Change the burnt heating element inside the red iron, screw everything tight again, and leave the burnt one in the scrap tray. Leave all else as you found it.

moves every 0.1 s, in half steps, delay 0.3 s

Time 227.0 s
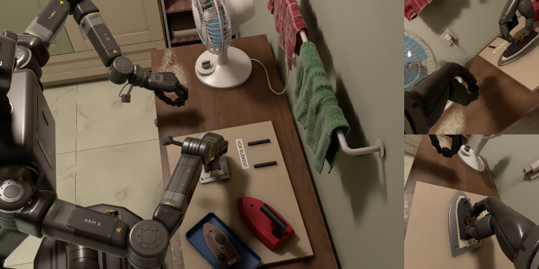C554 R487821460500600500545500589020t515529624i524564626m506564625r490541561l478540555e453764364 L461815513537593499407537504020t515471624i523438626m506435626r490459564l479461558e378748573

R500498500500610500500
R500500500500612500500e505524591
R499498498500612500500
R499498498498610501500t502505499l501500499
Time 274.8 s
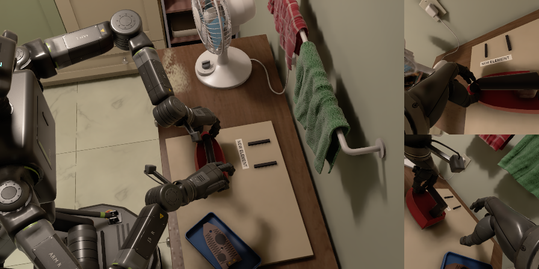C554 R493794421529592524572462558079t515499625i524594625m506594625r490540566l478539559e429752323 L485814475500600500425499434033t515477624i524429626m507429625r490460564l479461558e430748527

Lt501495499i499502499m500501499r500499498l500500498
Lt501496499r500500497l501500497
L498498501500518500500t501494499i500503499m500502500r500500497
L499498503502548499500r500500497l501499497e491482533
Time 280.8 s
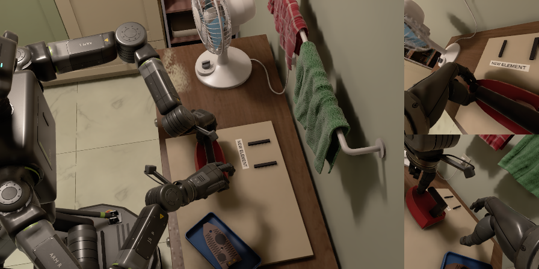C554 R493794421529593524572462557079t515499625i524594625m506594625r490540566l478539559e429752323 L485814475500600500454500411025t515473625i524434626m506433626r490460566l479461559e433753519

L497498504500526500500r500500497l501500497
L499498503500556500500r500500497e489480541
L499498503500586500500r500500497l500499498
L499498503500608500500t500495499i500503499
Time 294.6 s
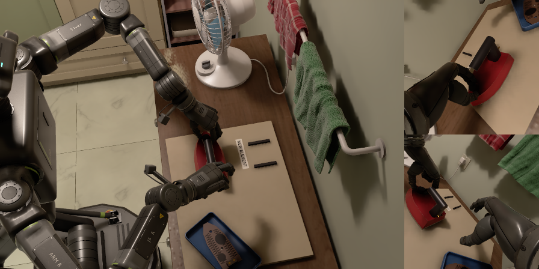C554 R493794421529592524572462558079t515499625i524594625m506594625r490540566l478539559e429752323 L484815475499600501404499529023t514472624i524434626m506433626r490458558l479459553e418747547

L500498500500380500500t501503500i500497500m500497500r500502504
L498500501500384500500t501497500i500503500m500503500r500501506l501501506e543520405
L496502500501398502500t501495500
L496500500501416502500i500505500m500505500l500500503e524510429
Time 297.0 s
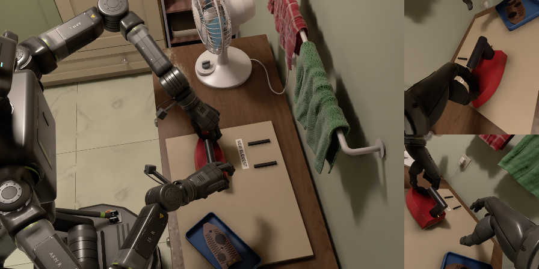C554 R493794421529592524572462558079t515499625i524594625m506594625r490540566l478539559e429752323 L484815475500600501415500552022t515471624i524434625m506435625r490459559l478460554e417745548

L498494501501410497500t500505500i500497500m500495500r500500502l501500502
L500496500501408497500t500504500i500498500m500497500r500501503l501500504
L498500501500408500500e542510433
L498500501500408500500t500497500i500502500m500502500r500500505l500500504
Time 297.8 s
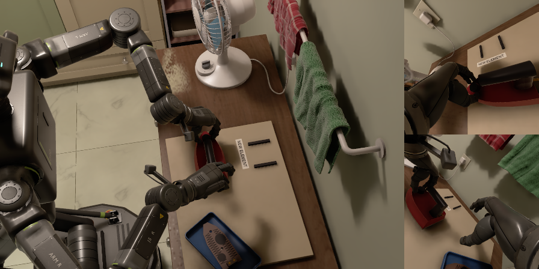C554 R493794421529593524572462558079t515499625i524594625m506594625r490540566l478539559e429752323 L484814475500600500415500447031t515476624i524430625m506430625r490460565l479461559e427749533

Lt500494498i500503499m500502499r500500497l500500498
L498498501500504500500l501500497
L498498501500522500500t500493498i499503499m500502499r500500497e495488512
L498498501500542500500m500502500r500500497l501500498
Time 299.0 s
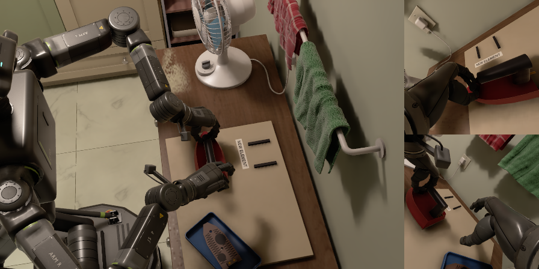C554 R493794421529592524572462558079t515499625i524594625m506594625r490540566l478539559e429752323 L484815475500600500408500461020t515471624i523434625m506436625r490460560l479460554e426749535

Lt501479493i499511496m500508496
Lt502473490i498514495m499511495r500499499l500500499
Lr500499498
L498496501500512500500t503473490m499511496l500500498
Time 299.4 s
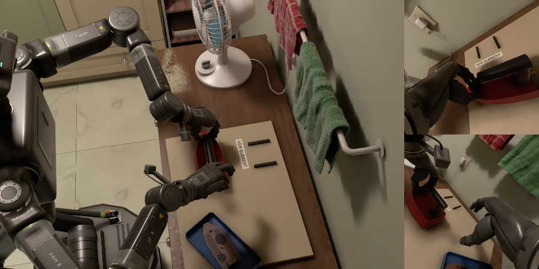C554 R493794421529592524572462558079t515499625i524594625m506594625r490540566l478539559e429752323 L484815475500600500408500461019t515470624i524435625m506436624r490459559l478459553e426749535

L498496501500536500500t504474490r500499498e486488524
L497496502500558500500
L497496502500566500500
L497496502500556500500
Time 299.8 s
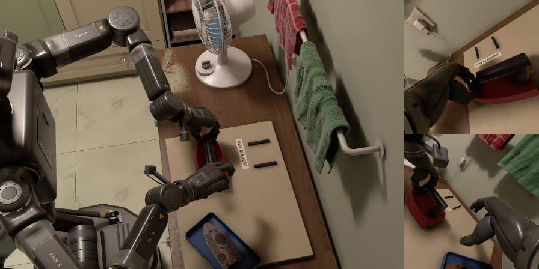C554 R493794421529592524572462557079t515499625i524594625m506594625r490540566l478539559e429752323 L484815474500600500406500466017t514468624i524436625m505437624r490458557l478459552e426749535

L498496501500532500500
hold
hold
hold
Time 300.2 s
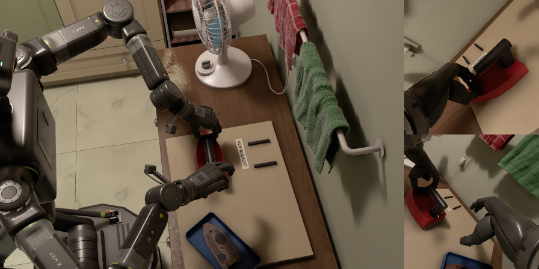C554 R493794421529592524572462558079t515499625i524594625m506594625r490540566l478539559e429752323 L484815475500600501400500506017t516468624i524435625m505437624r490457556l478459551e421748543

hold
Lt501475490i498514496
L497494499
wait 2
L497494499500514500500
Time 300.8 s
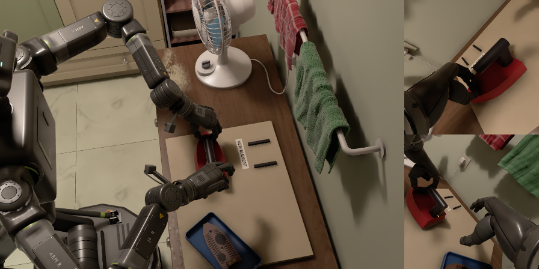C554 R493794421529592524572462558079t515499625i524594625m506594625r490540566l478539559e429752323 L484815475500600501400500507017t516468624i524436625m505437624r490457556l478459551e421748543

L497494499500528500500t502474489i497514495m501512494e491490512
L498494501500534500500
L498494501500532500500
L498494501500522500500
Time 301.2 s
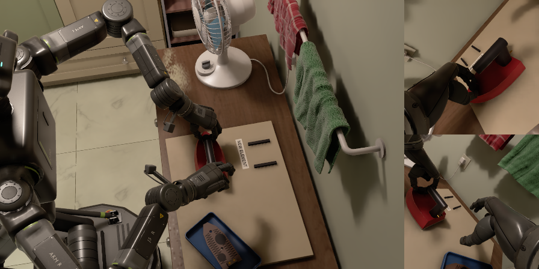C554 R493794421529592524572462558079t515499625i524594625m506594625r490540566l478539559e429752323 L484815474500600501401500513017t515468624i525436625m505437624r490457556l478459551e421748544

hold
hold
hold
hold
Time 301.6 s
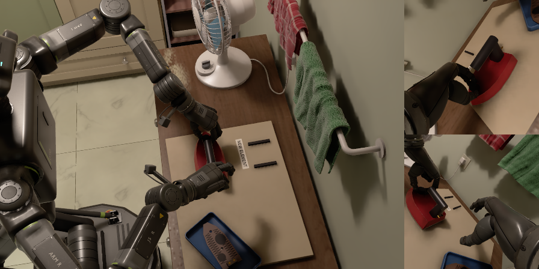C554 R493794421529592524572462558079t515499625i524594625m506594625r490540566l478539559e429752323 L484815474500600501405500531017t515468624i525436625m506437624r490457556l478459551e419746546

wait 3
L497492502t501486496i498508498m500506498
L498490501498496501500t501500500i500501500m500501500
L498490501498472501500t500501500i500499500m500499500
L498492501500444500500t500501500i500499500m500499500e520500475
L496494500500416500500t500500499i500498499m500498499e533502456
L498496501500398500500t500501499i500497499m500498499
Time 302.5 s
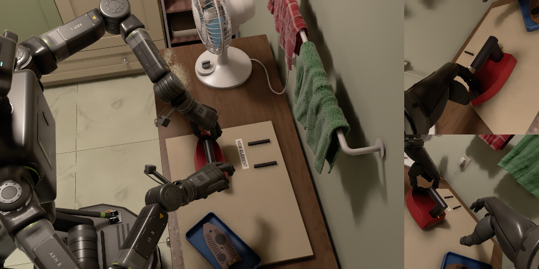C554 R493794421529592524572462558079t515499625i524594625m506594625r490540566l478539559e429752323 L484815474500600501405500530019t515470624i525435626m506436625r490457556l478459551e419746546

L498498501500388500500t500507500i499493500m500494500r500500503l501501503e550512417
L498502501503388501500t500502501i499502501m500501501r500502510l501502509
L496502500503400501500t500501501i499503501m500503501l501502508
L496504500503418501500t500499500i499505500
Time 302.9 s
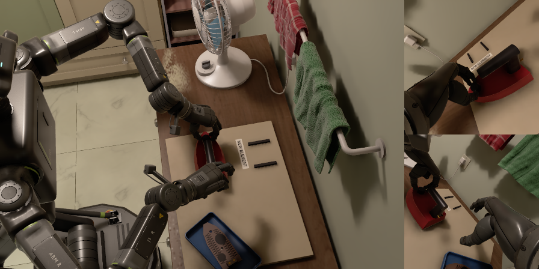C554 R492794421529592524572462558079t515499625i524594625m506594625r490540566l478539559e429752323 L484813474500600499402500479024t515472624i525432625m506434624r490457556l478459551e424747539

L495502503500452500500i500507500m500505500
L497500502500482500500t500501500m500505500
Li500504500m500505500
L496500500501504502500t500497500i499504499m500501499
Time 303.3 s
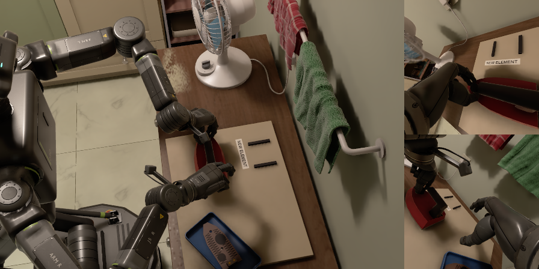C554 R493794421529592524572462557079t515499625i524594625m506594625r490540566l478539559e429752323 L484814474500600500437500422026t515475625i524433626m506435625r490459566l479461559e432751523

L497498499500518500500t501487497i498508497m500505497r500500499l500500499e497488511
L497498499500536500500t502476492i498513495m499510495r500500497l500500497
L497498502500546500500t503470488i497517493m499514493l501500497
L497498502500546500500t502475491i498516494m500511495r500500497
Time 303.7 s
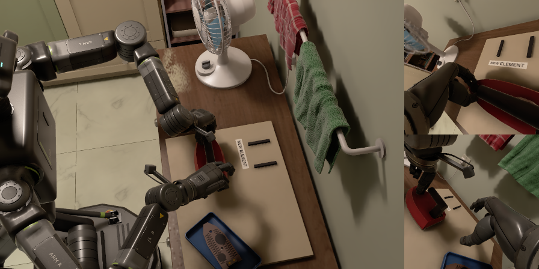C554 R493794421529592524572462558079t515499625i524594625m506594625r490540566l478539559e429752323 L484814475500600500443500418022t515475625i524437626m506438626r490459566l479461560e432752522

L498496501500530500500t501482494i498514495m500508496r500500497l501499497
Lt500481494i498515495m500509497
Lt500477492i497516495m500510496r500500497l500500498
Lt501474490i497517494m500511495r500499497l500500498
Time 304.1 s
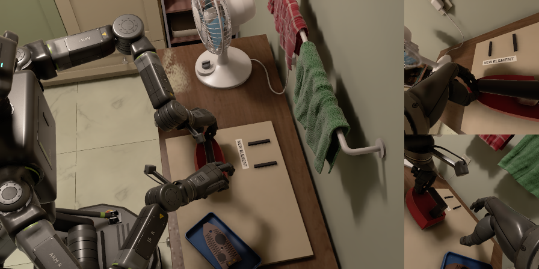C554 R493794421529592524572462558079t515499625i524594625m506594625r490540566l478539559e429752323 L484814474499600500423500436017t516471624i524437626m506440624r490459563l479461557e430750528

Lt501472489i497518493m499512494l500500498
Lm499512494r500499498l500499498
Lr500499498
hold
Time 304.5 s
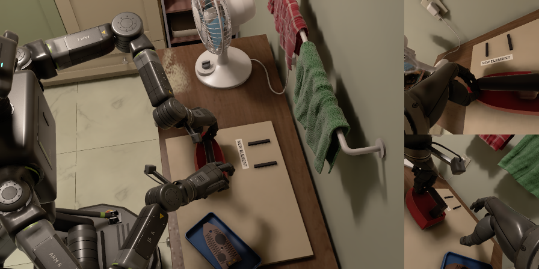C554 R493794421529592524572462558079t515499625i524594625m506594625r490540566l478539559e429752323 L484814475499600501420500440018t516471624i524437626m506440625r490459559l479460554e429750529

L497498502500504500500
L497498502500516500500t501472489r499499499l500499499
L498498501500530500500
L498496501500538500500i495518493m500512494e484488532
L497496499499538498500
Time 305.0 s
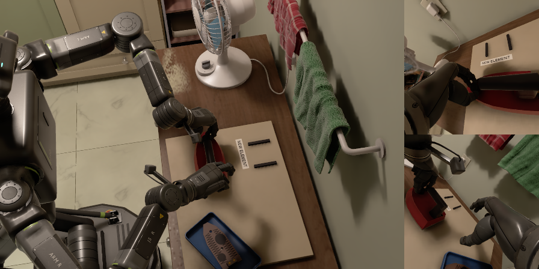C554 R493794421529592524572462558079t515499625i524594625m506594625r490540566l478539559e429752323 L484814474499600501419500441017t516471624i525438626m506440624r490458557l478459552e429750529

L497498499499526498500i496519493
hold
hold
L497496499
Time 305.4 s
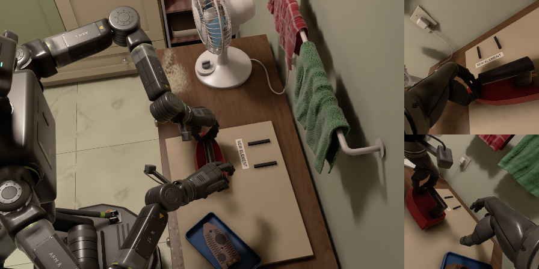C554 R493794421529592524572462558079t515499625i524594625m506594625r490540566l478539559e429752323 L484814474500600501408500462017t516471624i523437626m506440624r489457556l478458551e427748534

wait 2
L497496499500516500500
L497498499500532500500t500471489i497521492
L498498501500542500500
L497496499500540500500e484492525
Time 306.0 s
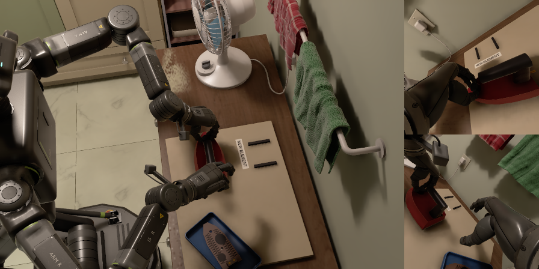C554 R493794421529593524572462558079t515499625i524594625m506594625r490540566l478539559e429752323 L484814475500600500407500464017t516471624i524437626m506440624r489457556l478458551e426748535

L497496499500528500500
L497496499
hold
hold
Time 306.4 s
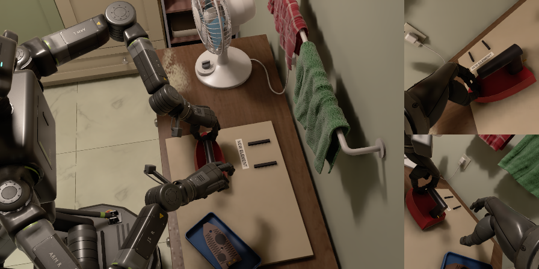C554 R493794421529592524572462558079t515499625i524594625m506594625r490540566l478539559e429752323 L484814475500600501401500488016t516470624i525437626m506441624r489457556l478458551e423748540

L497496499500518500500t499471488i495521491m500511495
L497496499500536500500
L497496502497546499500
L497496502497544499500
